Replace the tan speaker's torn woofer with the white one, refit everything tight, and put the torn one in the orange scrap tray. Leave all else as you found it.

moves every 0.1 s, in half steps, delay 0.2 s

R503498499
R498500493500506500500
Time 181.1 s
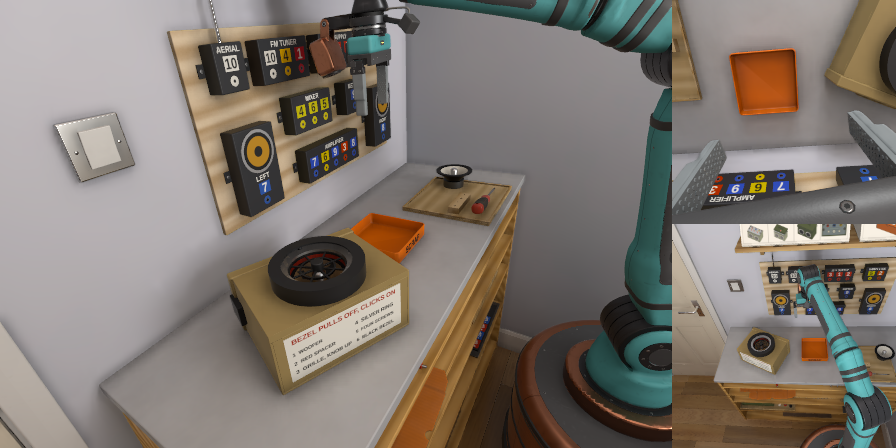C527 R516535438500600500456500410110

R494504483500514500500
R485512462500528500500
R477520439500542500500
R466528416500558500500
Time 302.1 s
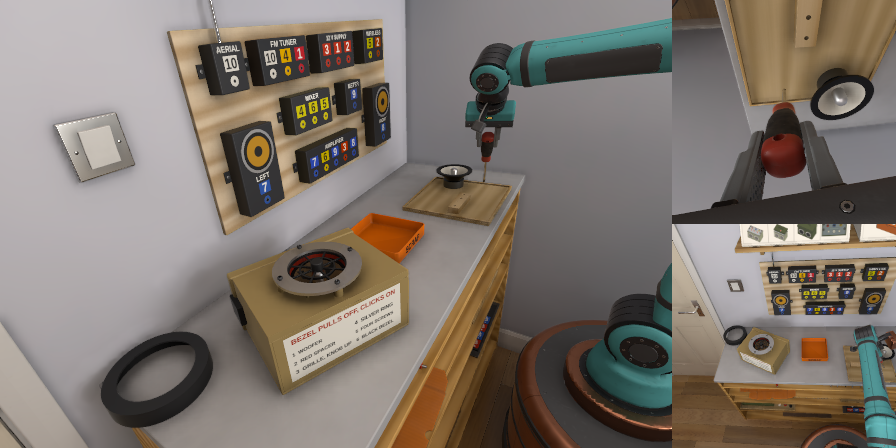C527 R599578494524586545412499548030

R510534508
R504518501501504498500
hold
hold
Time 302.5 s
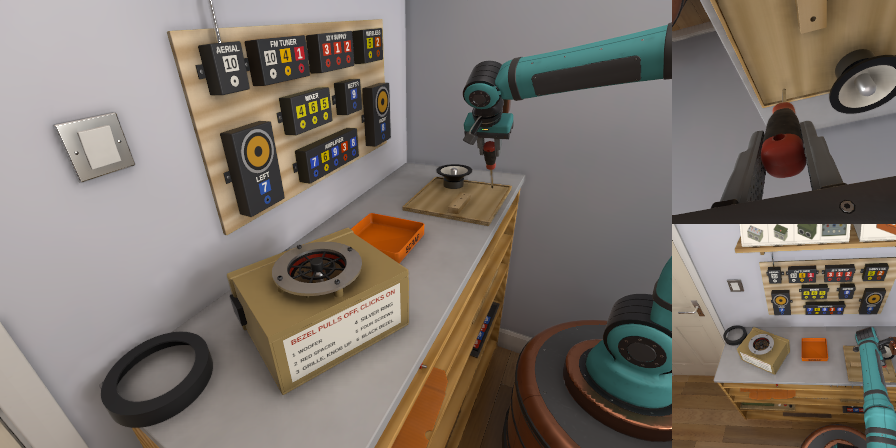C527 R602585497530585544418499557030

hold
R494510489500500500507
R484522474
R473542459497500501500
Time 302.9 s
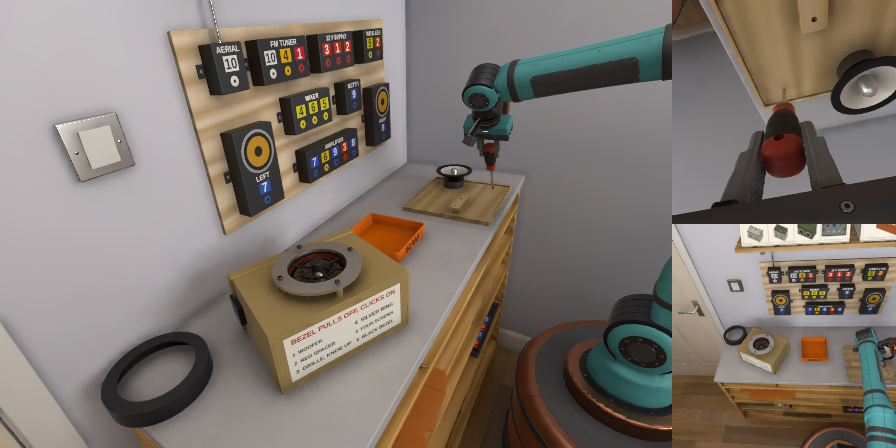C527 R602585497531585544418500557030

R465558447494500500500
R464572445492500499507
R465580447491500496500
R469584453493500497500
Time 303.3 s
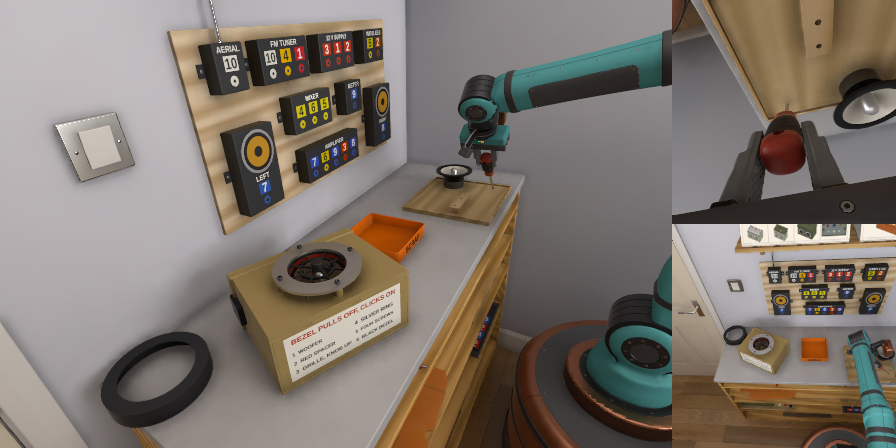C527 R596593490532584544418501557032

R474588457493500495500
R481586467
R486582475494500498500
R490570481
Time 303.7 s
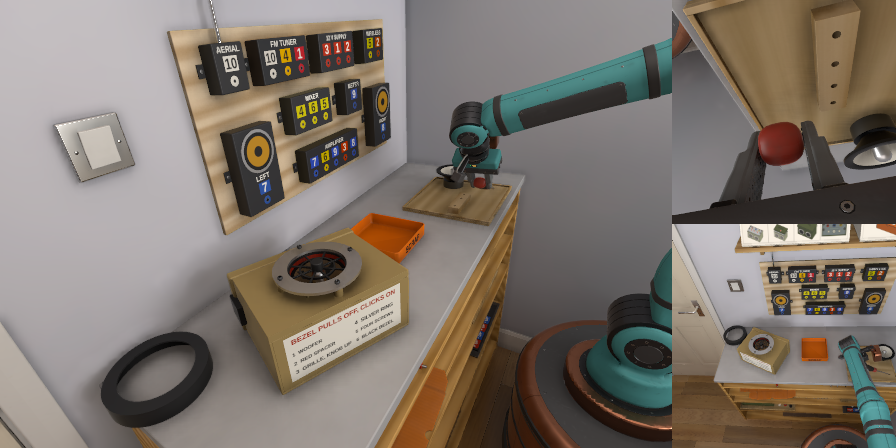C527 R592605484535584542418505558032

R494556487
R497536492
hold
hold
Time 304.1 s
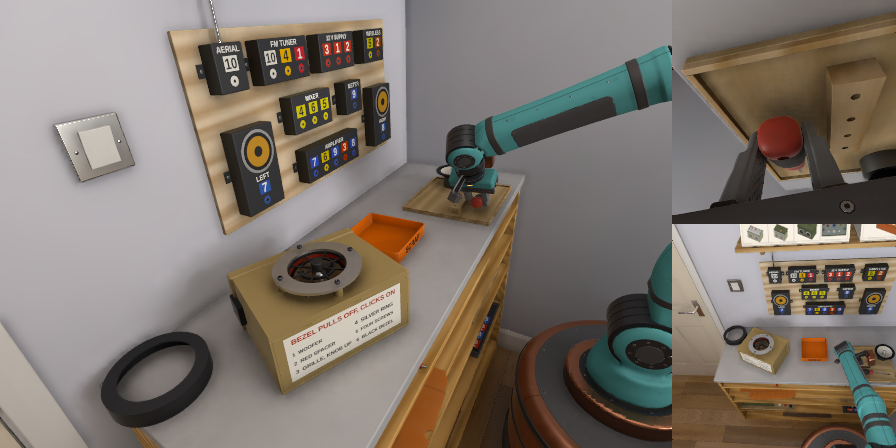C527 R591616481536584541419507558031

hold
hold
R501500498497500501512
hold
hold
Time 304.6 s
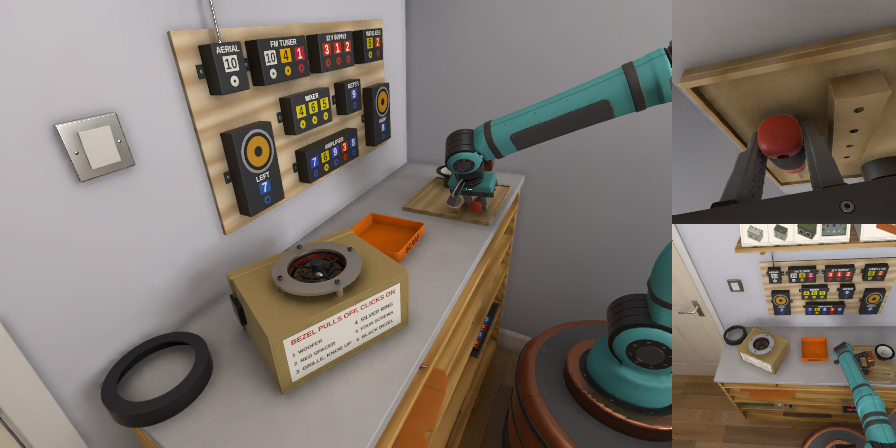C527 R590617481536584541418507558031

hold
hold
hold
R498480493
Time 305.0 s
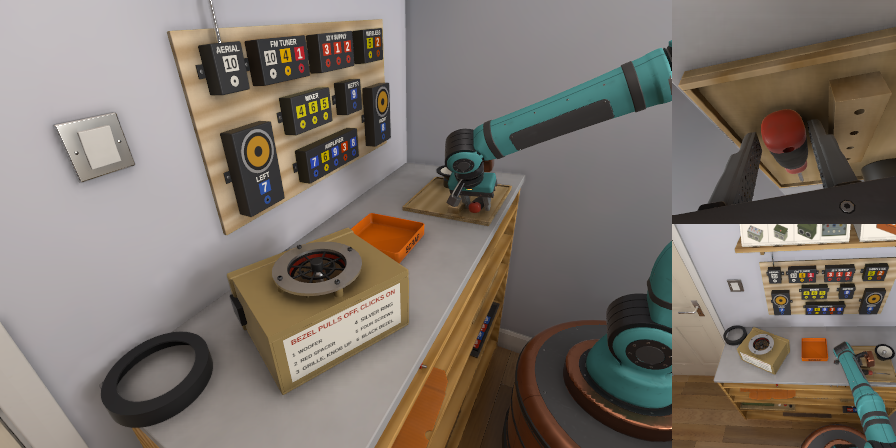C527 R590617481536584540418507558043

R492462486
R481440471499502502500
R467428459497504503497
R445430438493508506500
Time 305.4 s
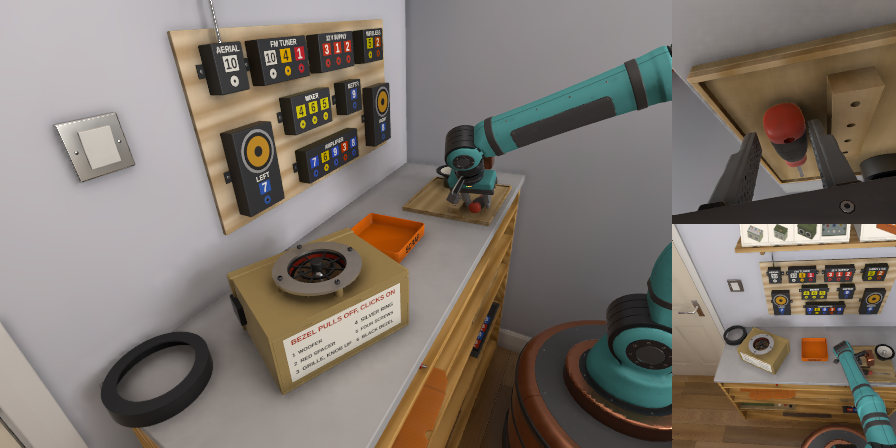C527 R590614479535584540418507557043

R425440417490512509497
R409452402487516510497
R400460394487518512497
R395466390486518514497
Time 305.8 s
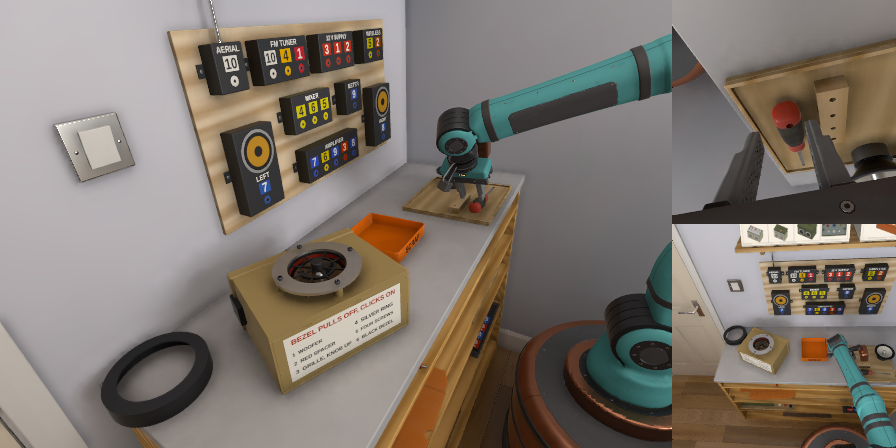C527 R581604470534587536421506561037

R394468387486520514497
R392468387485520516497
R392468387485520516497
R392468387487520516497
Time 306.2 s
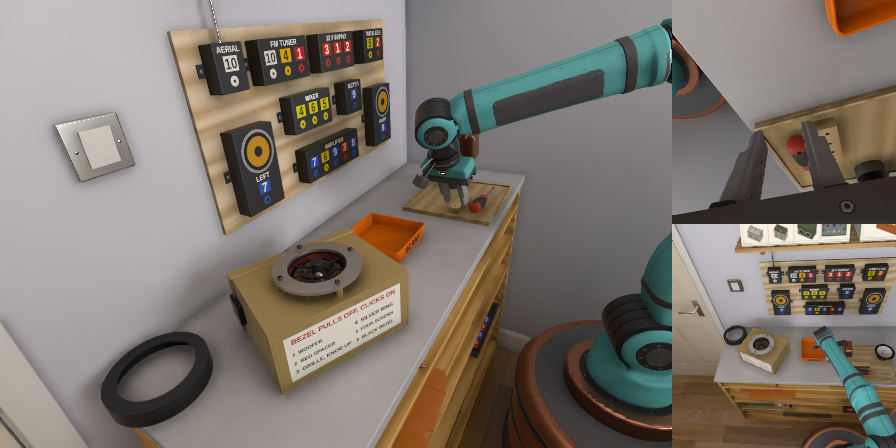C527 R564599452531591527427505568031

R392470387487520516497
R391470389487520516497
R391468389486520518497
R389468388488520519497
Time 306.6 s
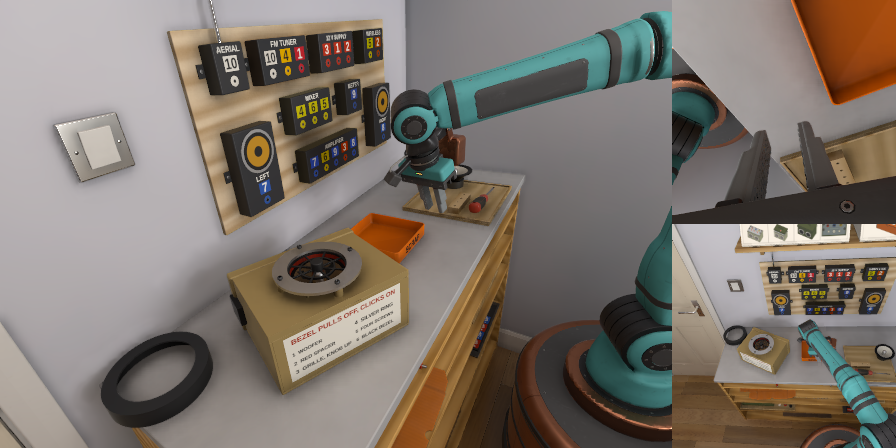C527 R547594435526595518434504575025

R389468388488520519497
R389468388488520519497
R390468390490522520500
R390468390491522518500
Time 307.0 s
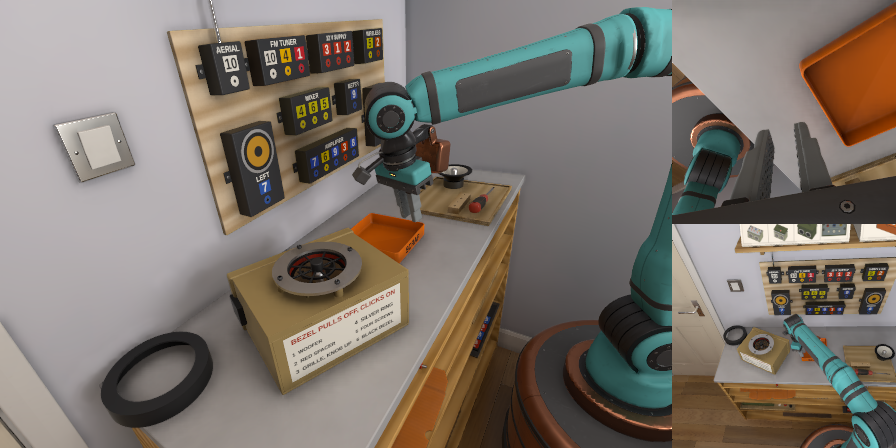C527 R529589417518598510442502582019

R390468390491522518500
R392468393491520518500
R398470400493518519500
R416474418493516517500
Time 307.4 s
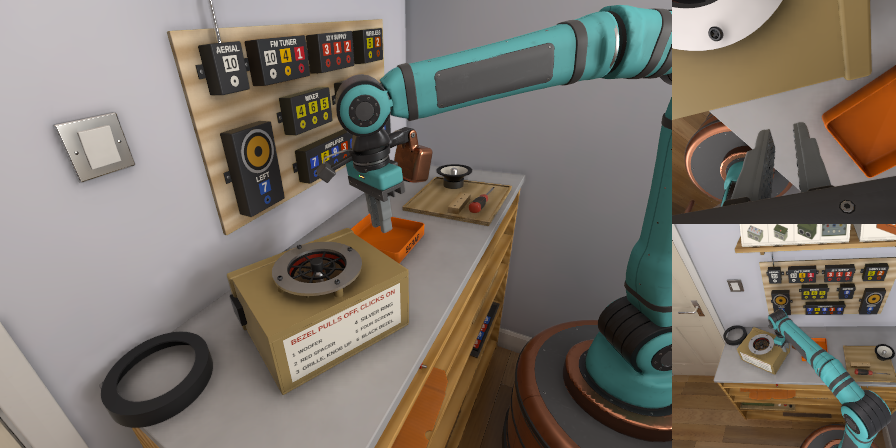C527 R512584400509599504452501588019

R437480437495512513500
R461486463496508509500
hold
hold
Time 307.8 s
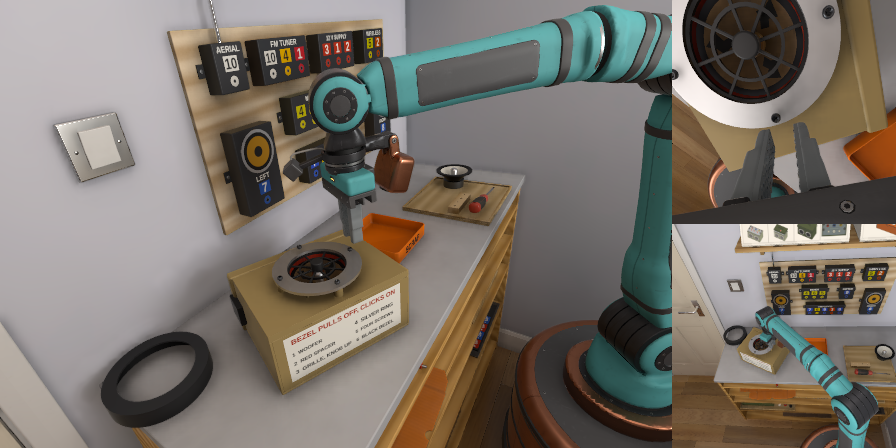C527 R499580387502600501459500591019

hold
hold
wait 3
R504498501
hold
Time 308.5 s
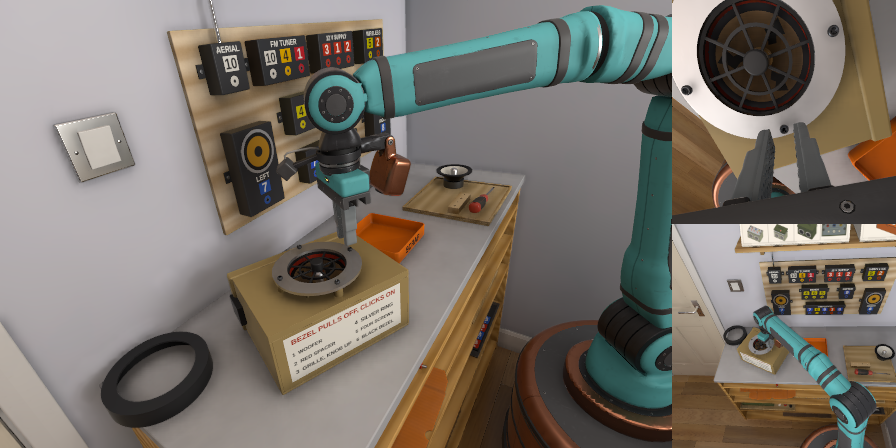C527 R497580385500600500461500592019

hold
R505508504
R507520505
R507528503
R506530502
R504522501
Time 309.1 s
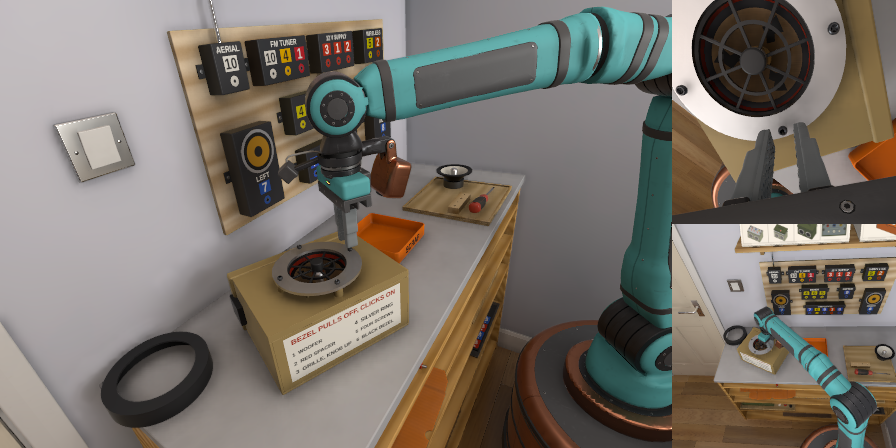C527 R497582386500600500460500592019

hold
hold
hold
R504498501500500500481
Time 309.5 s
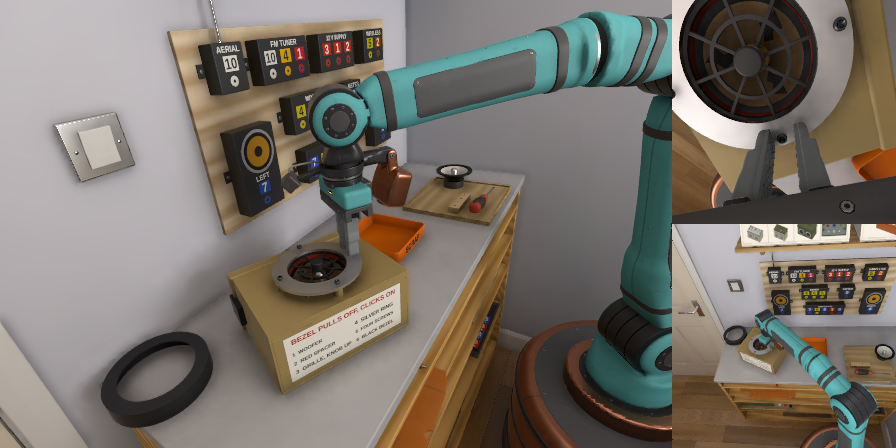C527 R498586386500600500461500592019

hold
hold
hold
hold
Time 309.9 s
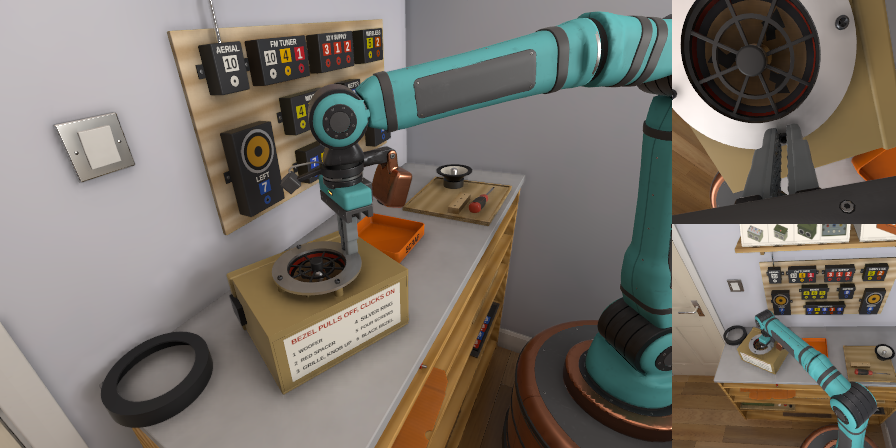C527 R498586386500600500460500592007

hold
R504496501500454500500
R504494501500408500500
R504492501500372500500
R502492501500358500500
R502492501500352500500
R502492501500350500500
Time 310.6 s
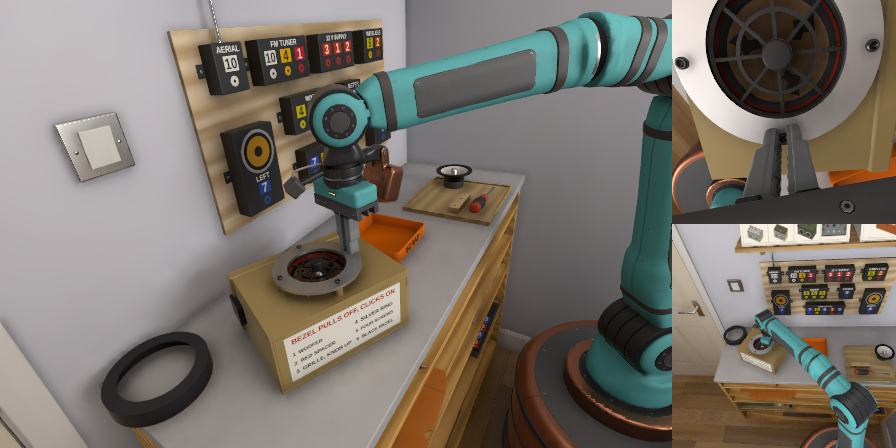C527 R498586386500600500429500571007

R502492501500350500500
R502492501500350500500
R502492501500350500500
R502492501500350500500
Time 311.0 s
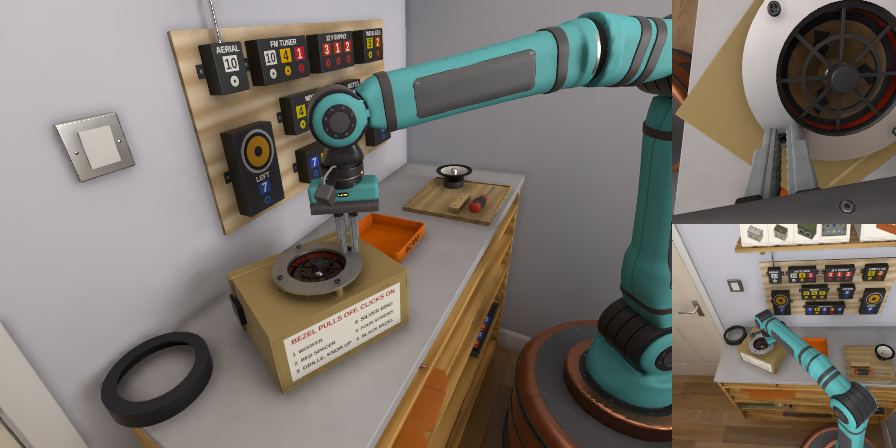C527 R498586386500600500400500497007

R502492501500350500500
R502492501500348500500
R502492501500348500500
R502492501500348500500
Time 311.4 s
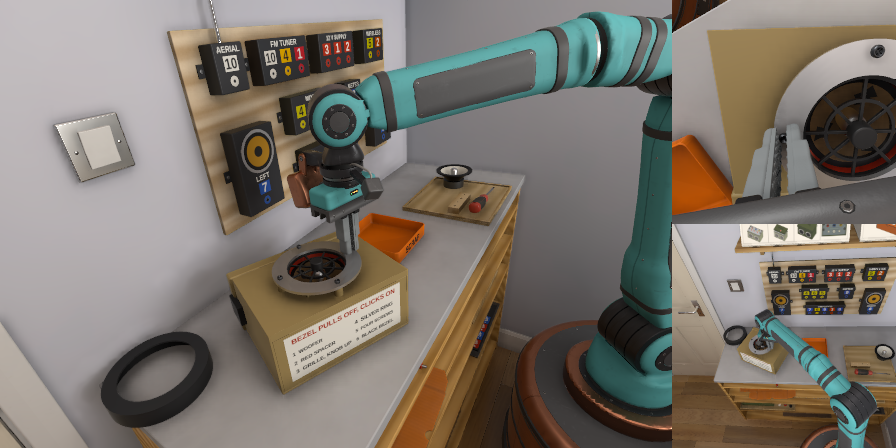C527 R498585386500600500442500418007

R502492501500350500500
R502492501500350500500
R502492501500350500500
R502492501500350500500
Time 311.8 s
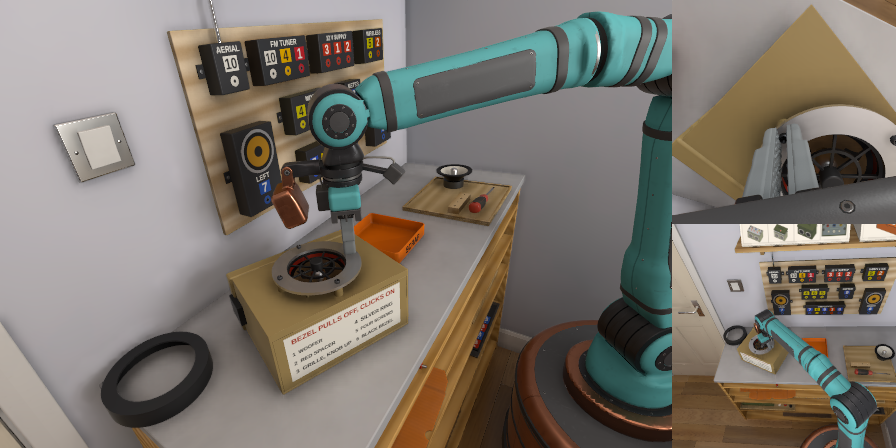C527 R498585386500600500512500401007

R502492501500350500500
R503492499498350499500
R503492499500350500500
R503492499500350500500
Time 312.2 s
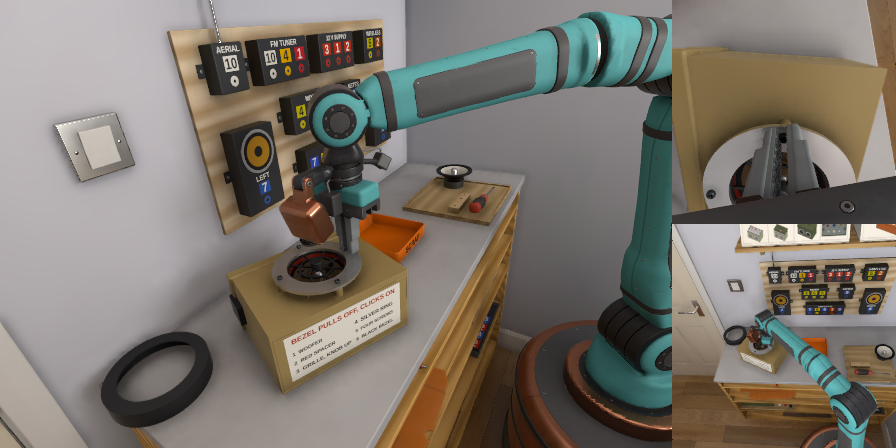C527 R498585386500600500587500450007

R504492500500348500500
R504492501500348500500
R504492501500350500500
R502498501501350498500
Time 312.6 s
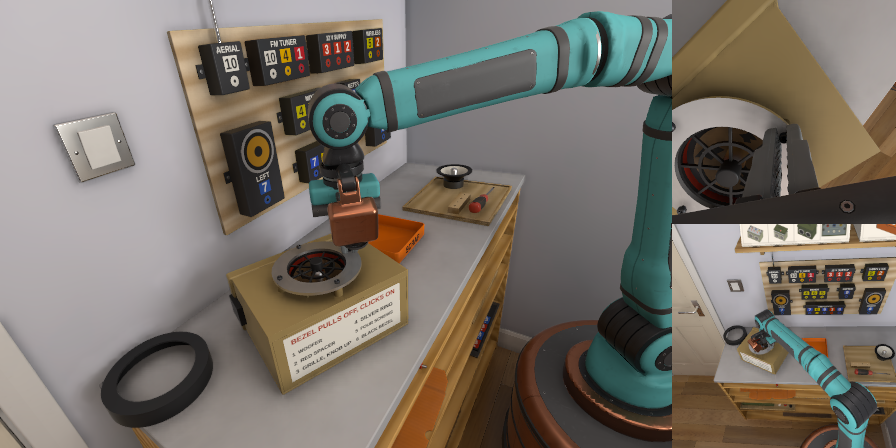C527 R498585386500600500598500520007

R502500501501352498500
R502500501501382498500
R504498501500426500500
hold
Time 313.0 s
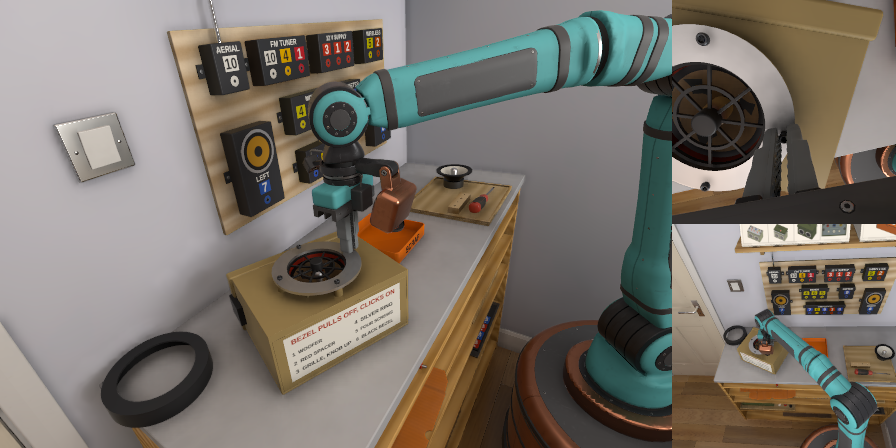C527 R498585386500600500552500586007

hold
hold
hold
R504496501
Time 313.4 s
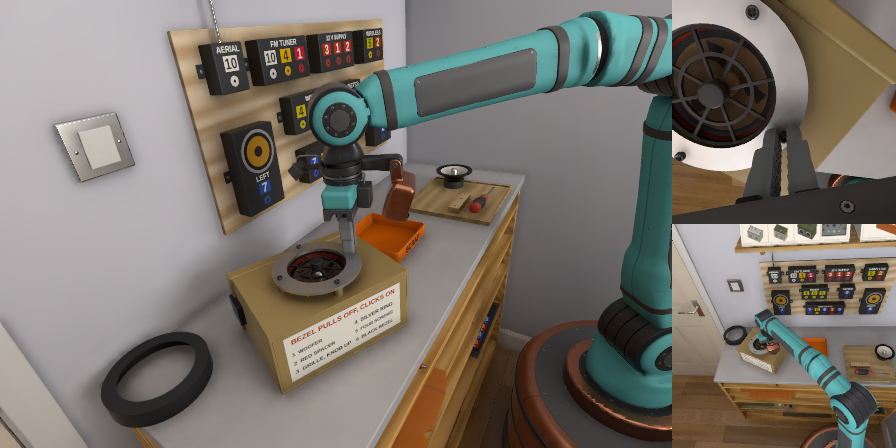C527 R498585386500600500522500597007

R504494501
hold
R502494501
hold
hold
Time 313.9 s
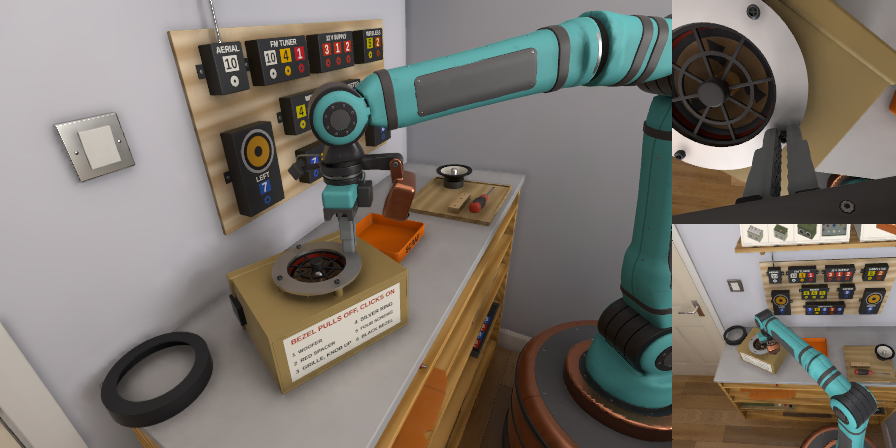C527 R498585386500600500522500598007

hold
R502484501
R502470501
R504454501
R504448501500502500500
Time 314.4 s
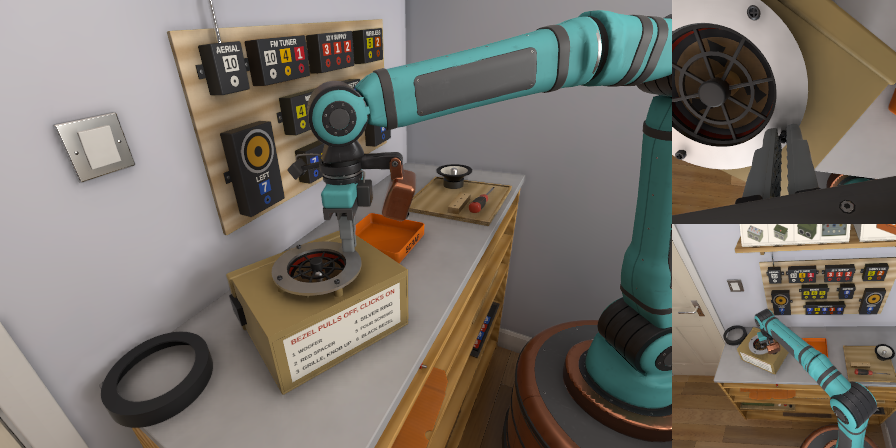C527 R498584386500600500522500598007

R508450507500506500500
R514458514500516500500
R528472533500534500500
R542488551500556500500
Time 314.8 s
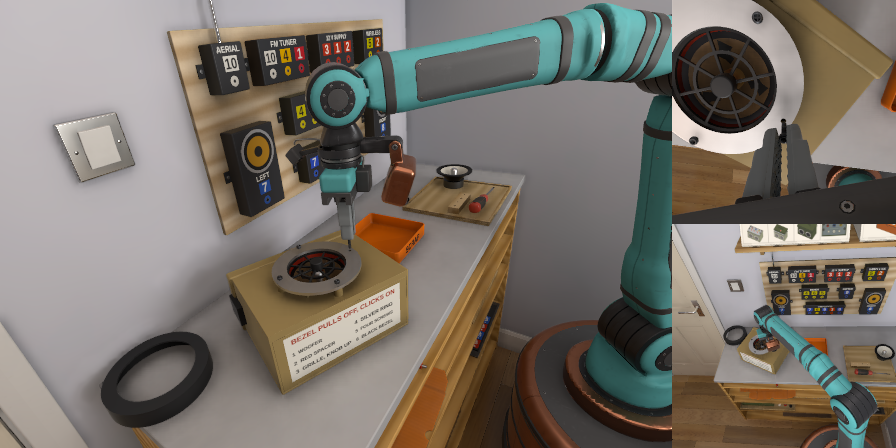C527 R498577386500600500523500597007

R561504574500580500500
R576516592500600500500
R586522605500614500500
R592526611500622500500
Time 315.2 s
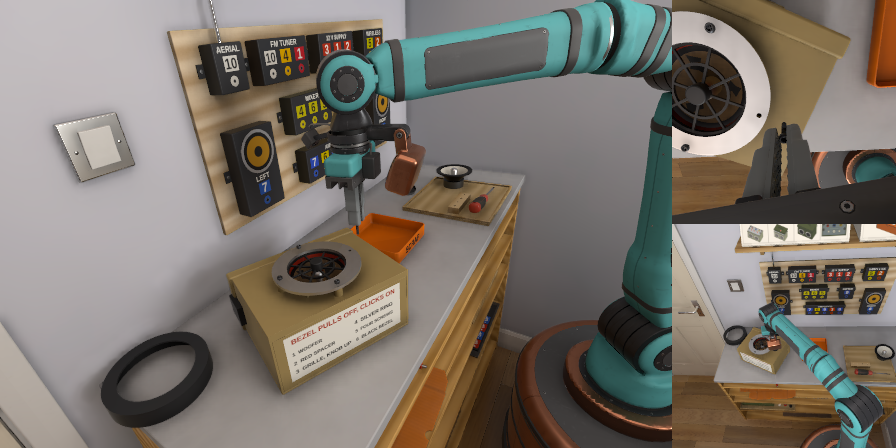C527 R503575393500600500547500588007

R595528615500626500500
R597528615502628501500
R597528615502628501500
R597530615503628499500
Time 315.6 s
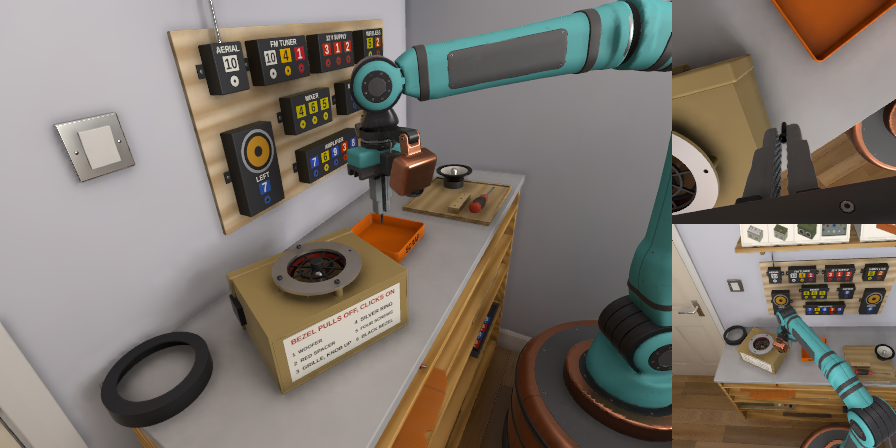C527 R518580412500600499594500534007

R597530615500628500500
R597530615500630500500
R597528615500630500500
R595528615503628499500
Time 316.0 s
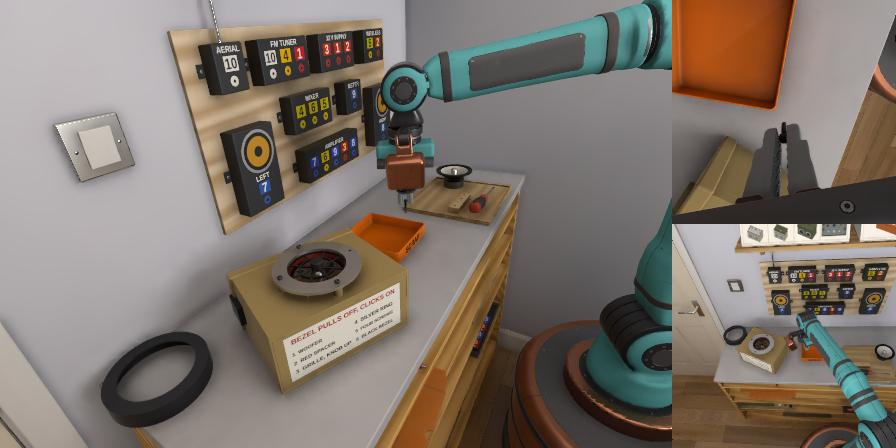C527 R531584428500600500596500473007

R594528616503628499500
R595528615503628499500
R597528615501628498500
R595530615501628498500
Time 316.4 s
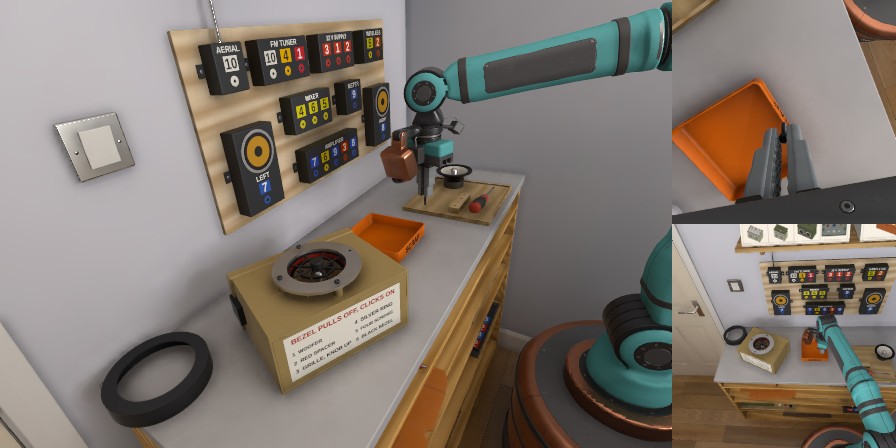C527 R546589447500600499555499416007

R595528615503628499500
R592528611503624499500
R582530599503610499500
R568532583503592499500
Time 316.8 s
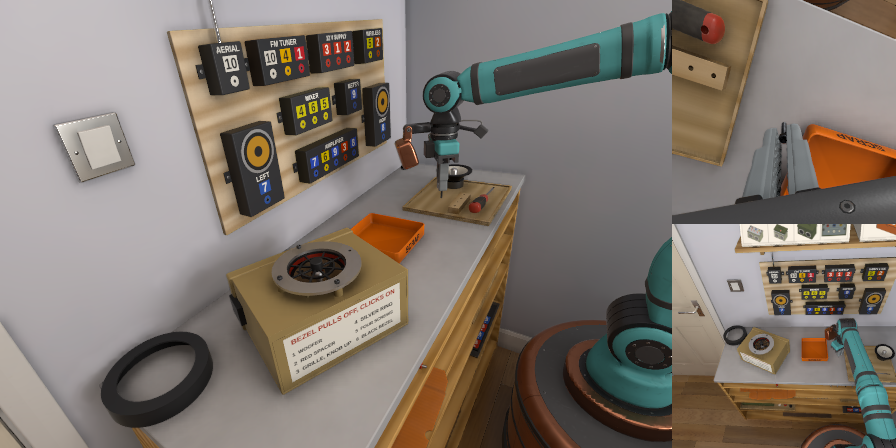C527 R561594465500600499487499401007

R548538559503564499500
R530540538501540498500
R516530519501520498500
hold
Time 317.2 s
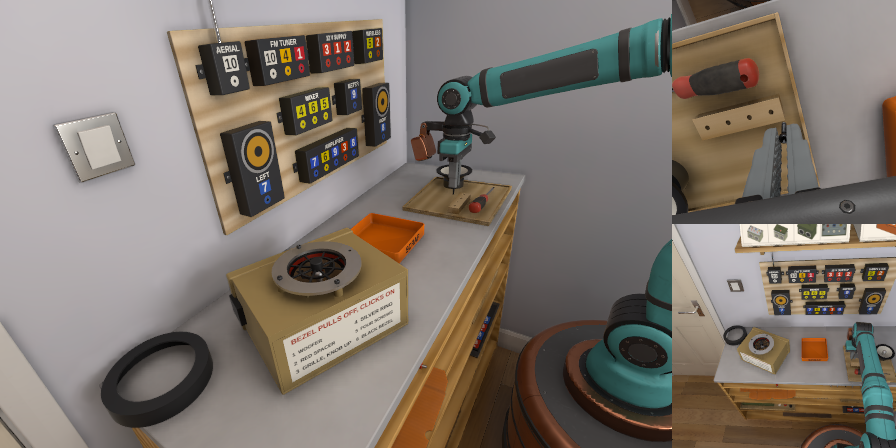C527 R572599479500600499438499422007

R504504501502504501500
hold
hold
R501498498500500500500
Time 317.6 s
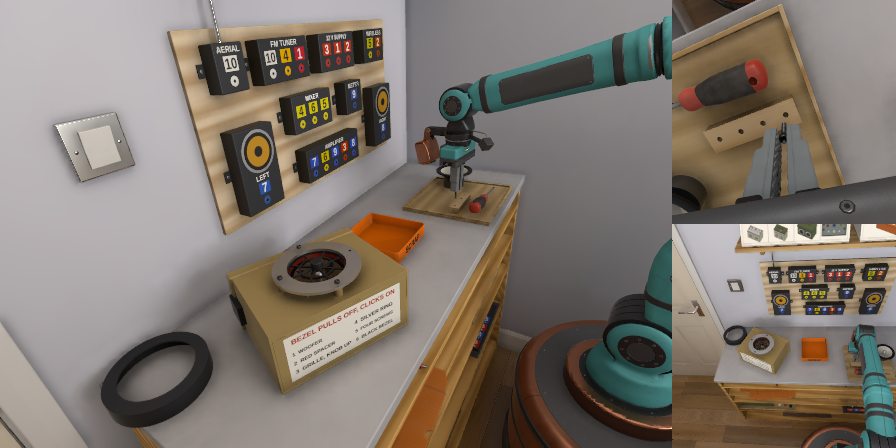C527 R574603482500600500431500428007

R501500498
R501508498
R501518498
R500524500
R503526499
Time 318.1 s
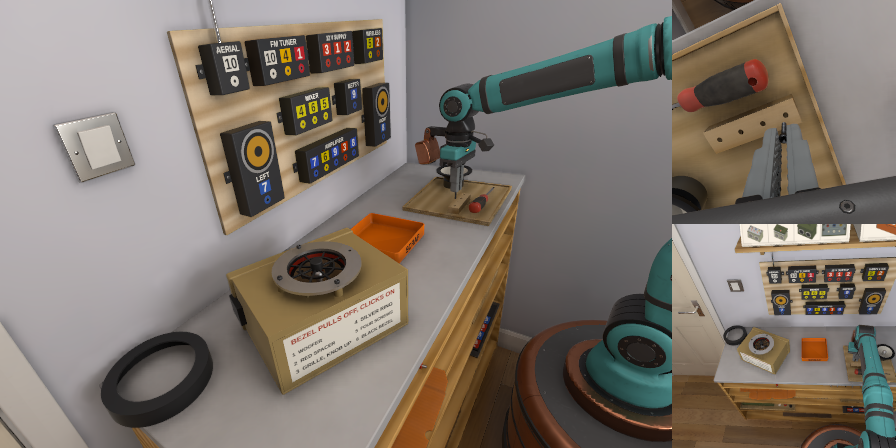C527 R574604482500600500431500428007

R503524499
R503520499
hold
R501506498
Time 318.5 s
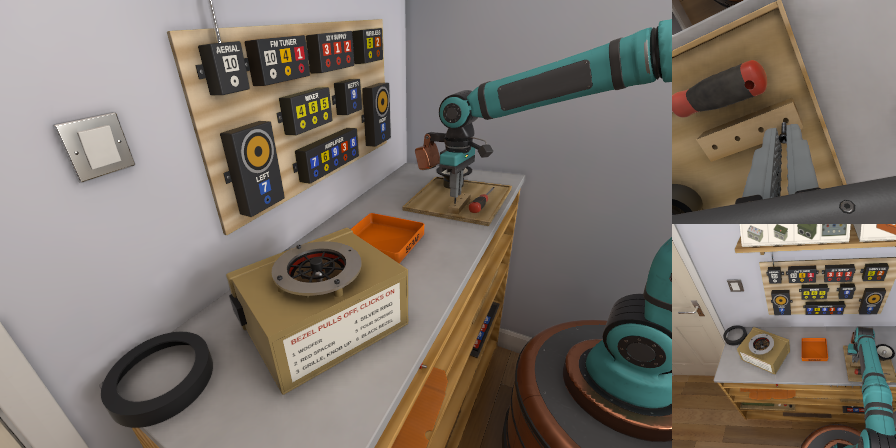C527 R574608482500600500431500428007

hold
hold
R501502498
R501500498
R501502498
R501506498
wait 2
R501504498
R501502498
R500502500
hold
R500502500
